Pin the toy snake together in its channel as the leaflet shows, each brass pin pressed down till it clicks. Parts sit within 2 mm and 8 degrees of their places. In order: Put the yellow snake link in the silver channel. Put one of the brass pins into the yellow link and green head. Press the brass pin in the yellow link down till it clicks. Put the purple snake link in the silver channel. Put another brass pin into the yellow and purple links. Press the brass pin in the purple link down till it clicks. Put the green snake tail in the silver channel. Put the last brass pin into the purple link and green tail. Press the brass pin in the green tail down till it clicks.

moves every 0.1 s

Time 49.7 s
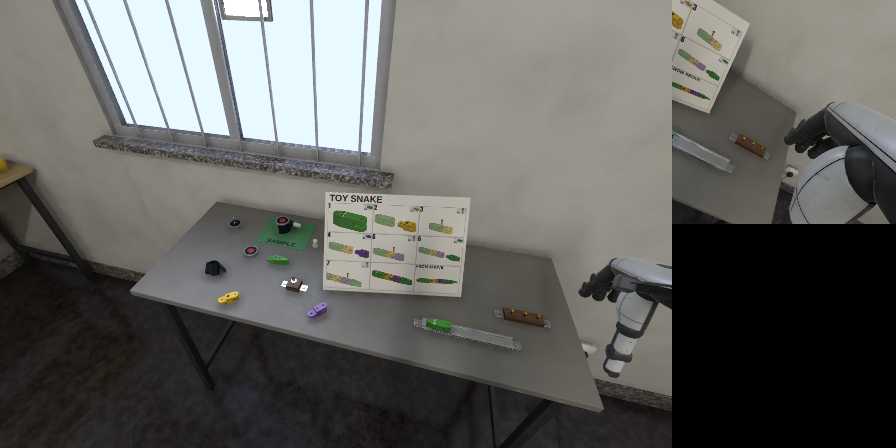C539 R619628333500600500535501594136t521485675i530648677m506649678r482650673l460647646e538536233

hold
B498504500
B494515500
B488529500
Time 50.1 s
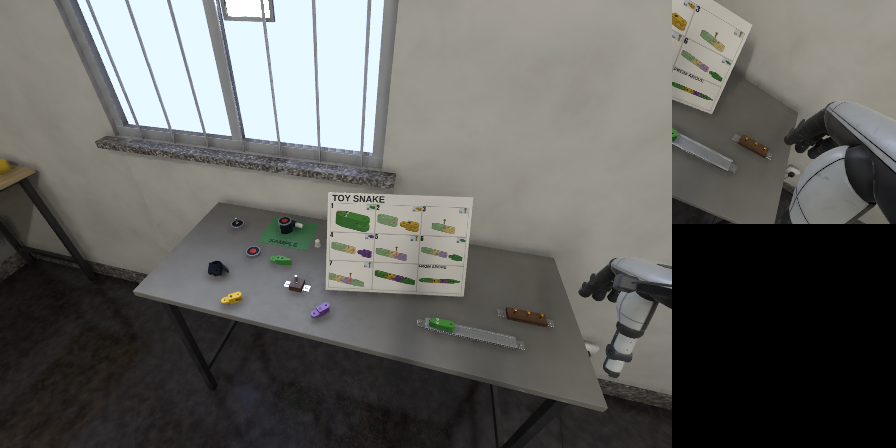C539 R618628333499600500535501594136t521485675i530648677m506649678r482650673l460647646e537536233

B483541501
B480548501
B478552500
B479552500
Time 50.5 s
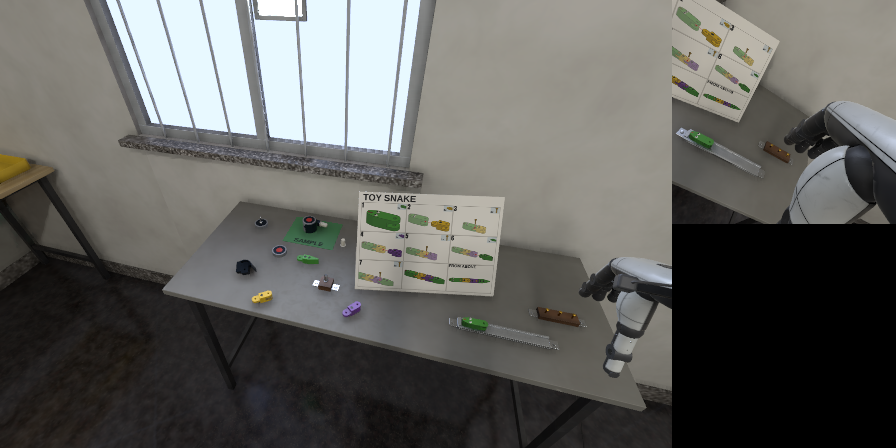C539 R619628333499600499535501594136t521485675i530648677m506649678r482650673l460647646e541536233

B481547501
R501500500 B484538501
B490525500
B495512500
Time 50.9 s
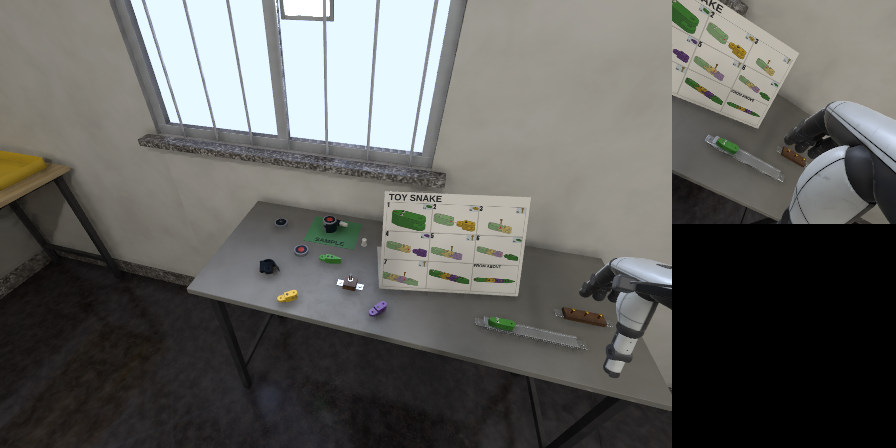C539 R619627333500600500535500594136t521484675i530648677m506649678r482650673l460647646e540536233

hold
hold
hold
hold
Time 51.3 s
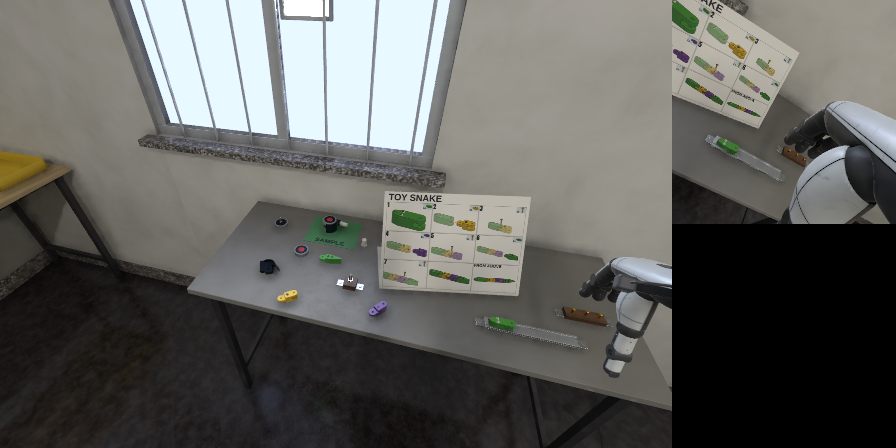C539 R619628333499600499535501594136t521484675i530648677m506649678r482650673l460647646e538536233

hold
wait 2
R500503500e500504500
R500510500e500510500
R500517499e500517500
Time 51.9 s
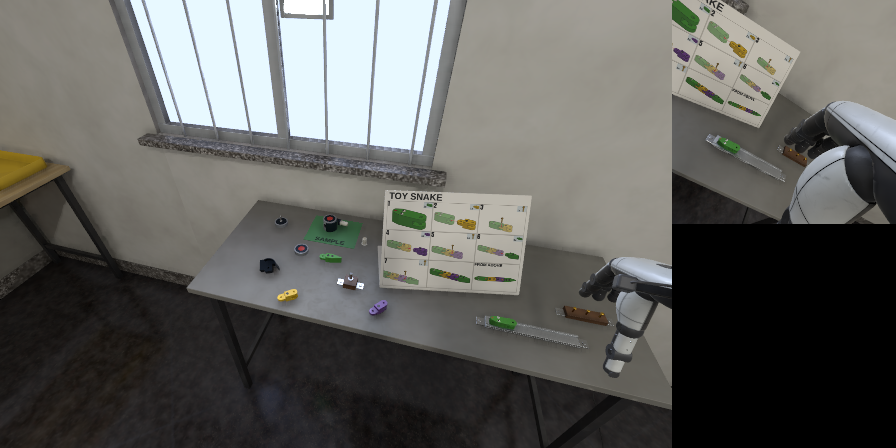C539 R619628333499600499535501594136t521484675i530648677m506649678r482650673l460647646e538536233

R500523499e500520500
R500526500e501521501
R500525500e501521501
R500520500e500521500
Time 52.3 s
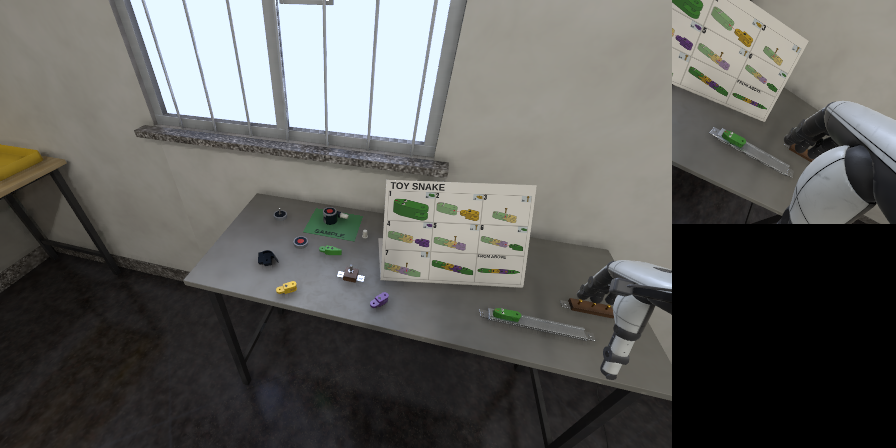C539 R619630333499600499535501594136t521484675i530648677m506649678r482650673l460647646e539536234

R500520499e499521500
R500518499e499520499
R500520499e500520500
R500519500e500520500
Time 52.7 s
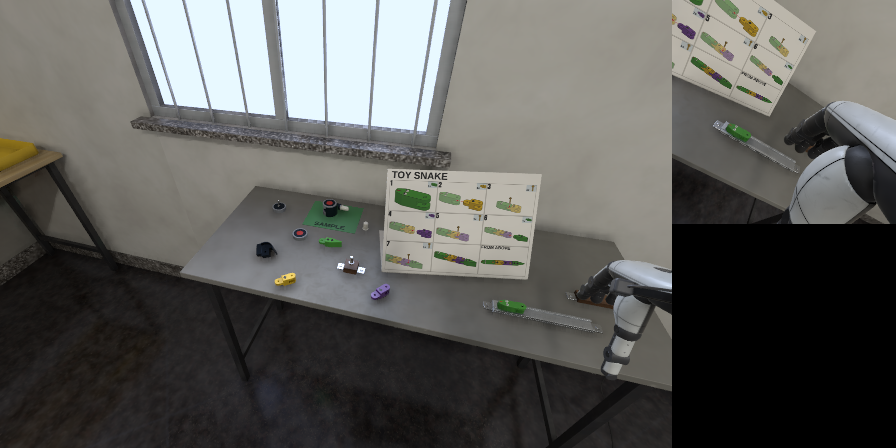C539 R619629333499600500535501594136t521484675i530648677m506649678r482650673l460647646e539536233

R500518500e500520500
R500513500e499520499
Re499513499
hold
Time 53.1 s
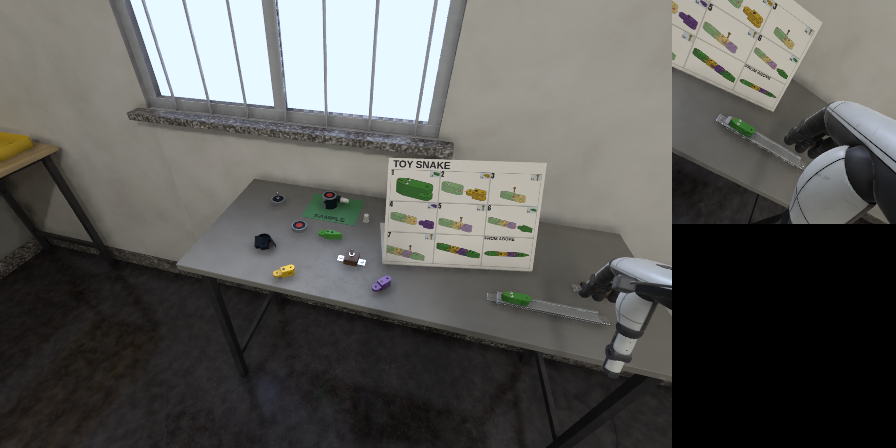C539 R619627333499600499535501594136t521484675i530648677m506649678r482650673l460647646e538536233

hold
hold
hold
hold
Ri499500500m500495500
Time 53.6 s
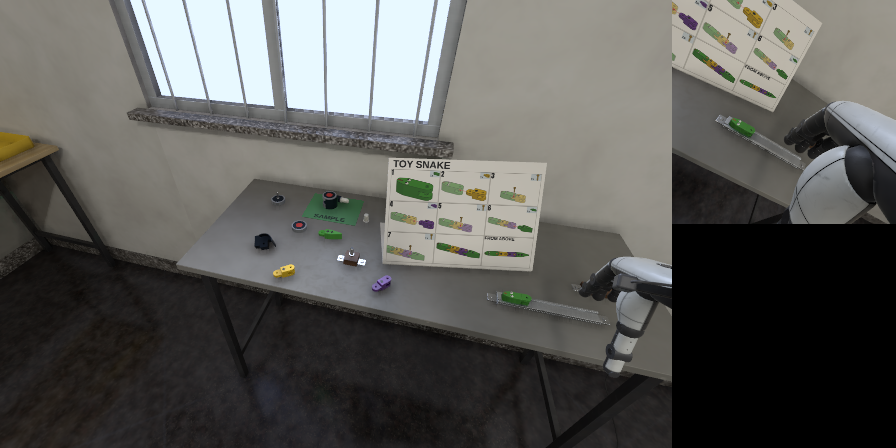C539 R619627333499600499535501594136t521484675i530648677m506649678r482650673l460647646e538536233

Ri496500500m500466495r500478502l501493503
Ri494500500m501428470r500439488l503462509
Ri494500499m502429444r503414448l509420487
Ri496500500m503459442r503438427l509420448
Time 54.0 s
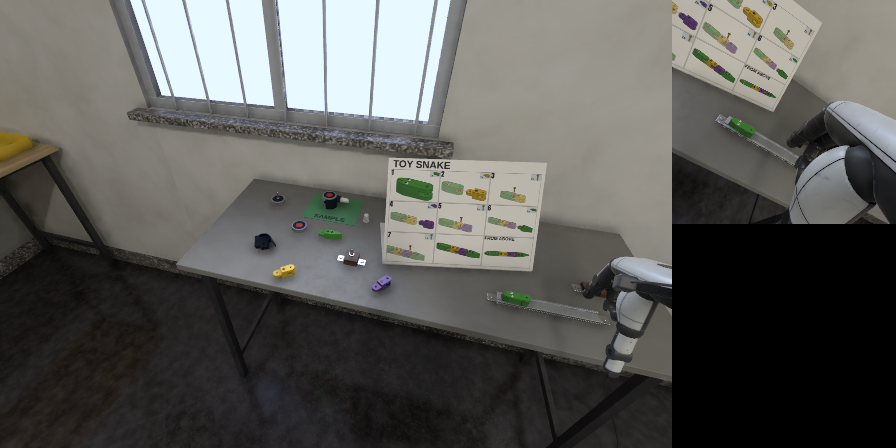C539 R619627333499600499535501593101t521484675i523645677m507569632r484565637l467577644e538536233

Rm502486467l505457436
Ri499503499r501498479
Rm500498492r501500496l500504487
Rr501500497l501502495
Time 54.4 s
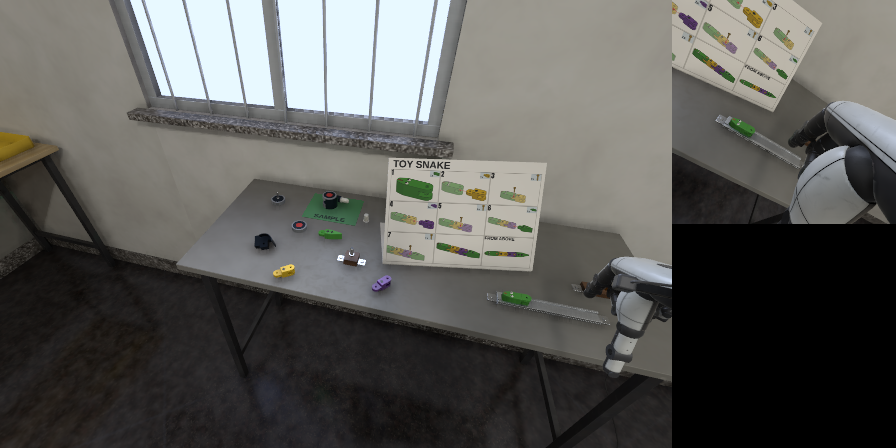C539 R619628333499600499535501594100t521484675i522649676m509562607r486556599l469556588e538536233

R498500500t500503501i500497501m500500496r500501494l501500496
R492501503500499500500t500508502i500492502
R483502507500498500500t500511501i500489501
R472503513500496500500t500512500i500489500
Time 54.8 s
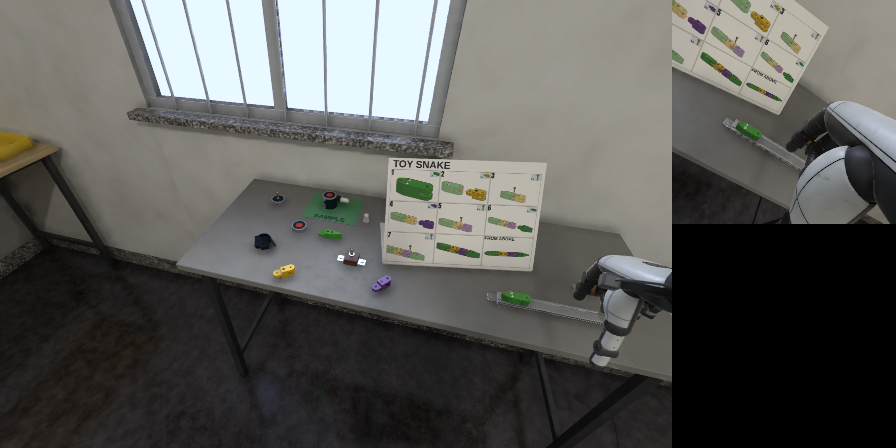C539 R613628335499600499533501594083t522495677i522637678m509562606r486557594l470555585e538536232

R462503517500494500500t500510500i500489500
R455505520500494500500t500511500i500487500
R452505521501493500500t500512500i500487500
R450505522501493501500t500511500i500488500
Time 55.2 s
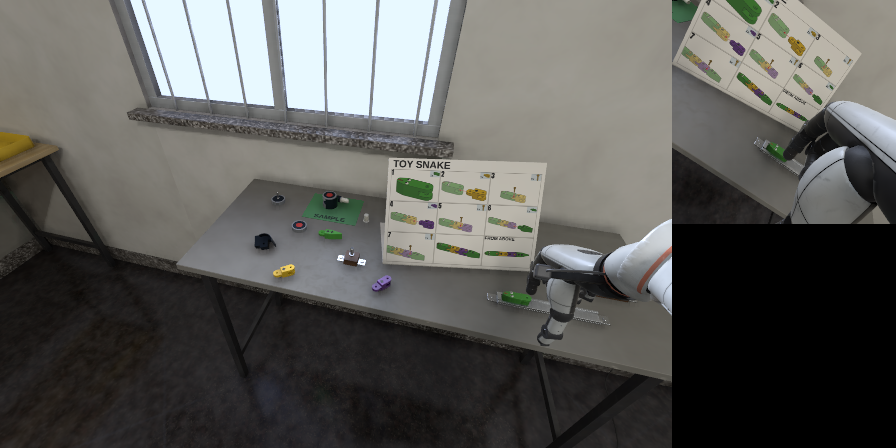C539 R594630344501600499524501597060t522509677i522621678m509562606r486557594l470555585e538537227

R450505522501493501500t500510500i500487495
R451505522501493501500t500509499i500488489
R450505523501493501500t500509495i501488481
R450505523501493502500t500509489i502489484
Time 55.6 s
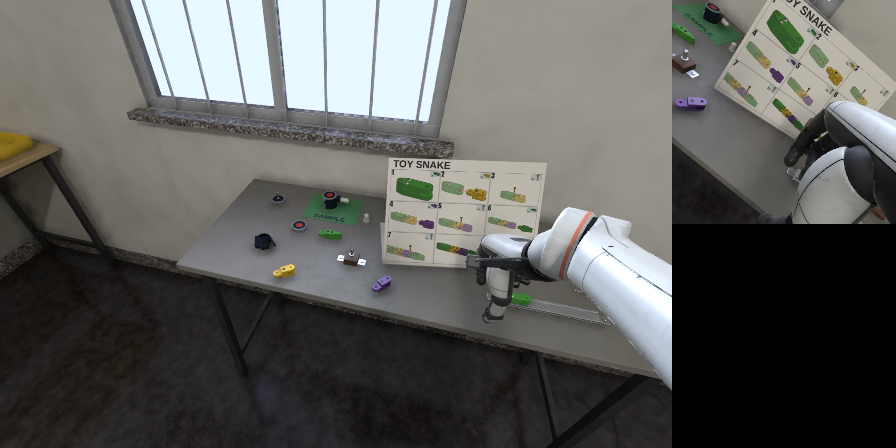C539 R572633354501600499514501599038t522522673i523602661m509562606r486557594l470555585e542537226

R451505522501493502500t501509483i502491491
R450505522501493502500t500504490i501497498
R451505522501493501500t501505490i500498500
R451505522501493501500t501504494
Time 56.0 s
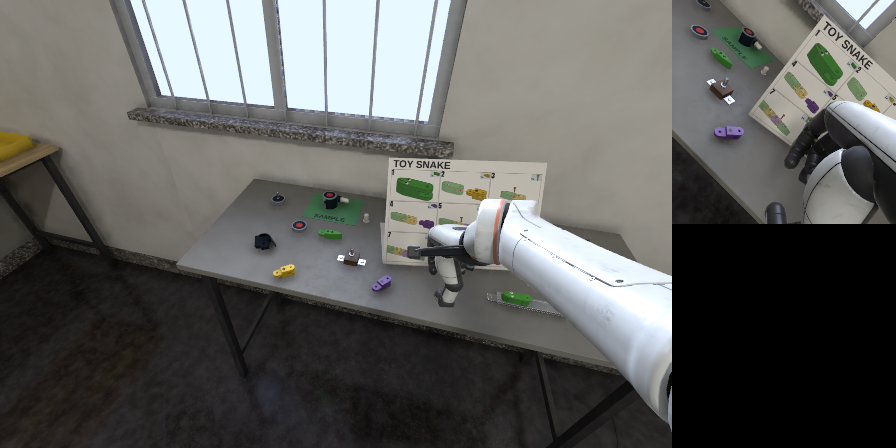C539 R551635363502600498504502600027t523531657i524597656m509562606r486557594l470555585e546536232

R451504522502493502500t501504495
R450505522501493502500t500503499
R451505522501494502500t500503500
R451505522501494502500i500499500
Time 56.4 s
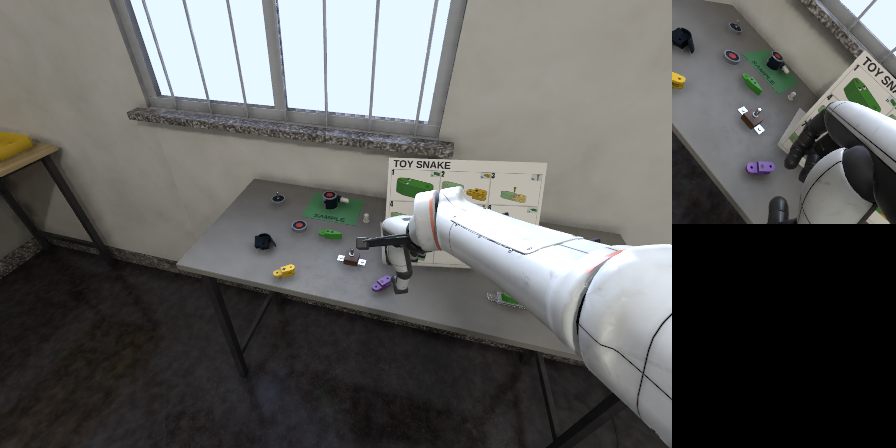C539 R529638373501600499494501600022t523535655i524596656m509562606r486557594l470555585e547535243

R450504522501493501500t501504499i501497499m500500498r500500498l500501498
R450504522501493501500t501502500i500499500m501500500r500500499l500500499
R450505523501493502500t500501500i499501500m500500501r500500501
R452505522501493502500r500500501l500500501
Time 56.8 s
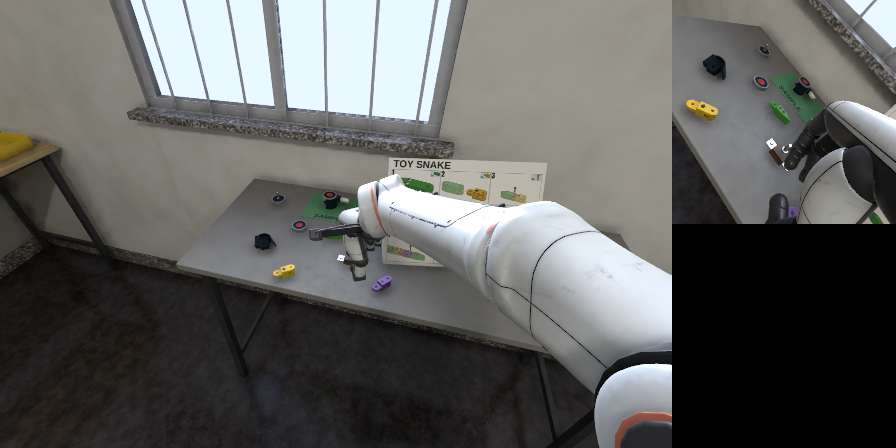C539 R510640381501600499485502599019t524538655i524595656m509562605r486557593l470555584e544537257

R452504522501493502500i500501500
R452504522502493502500
R452505522502493501500
R451507522501493501500
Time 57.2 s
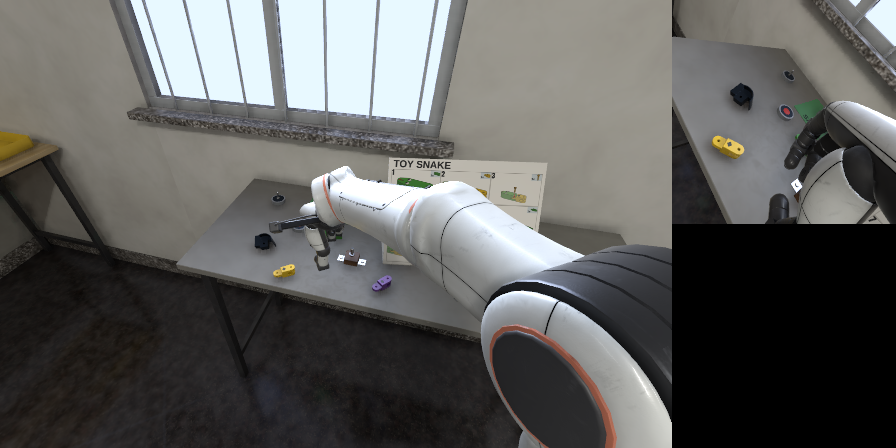C539 R486642392502600499473501596020t524538655i524596656m509562606r486557594l469556585e536541270

R455510521501494502500
R460517518501494502500
R469523514501494501500
R480521510502495501500
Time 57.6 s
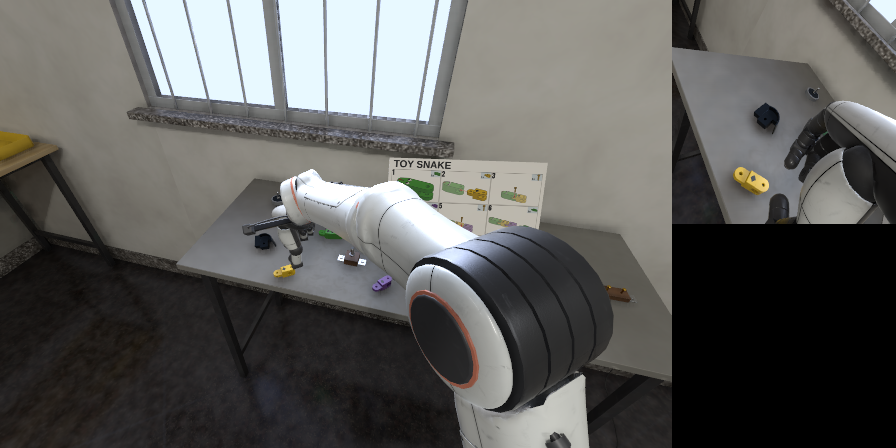C539 R470651399502600499464502593020t524538655i524596656m509562606r486557594l469556585e528548282

R489516506
R496507503501499502500
R500502500
R502499500
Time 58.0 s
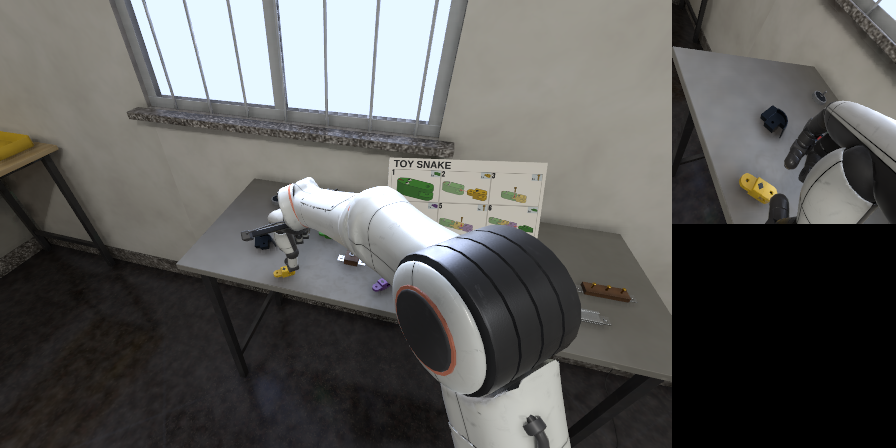C539 R467654400500600499462501593020t524538655i524596656m509562606r486557594l469556585e526550285

hold
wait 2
R501498499
R502498498
hold
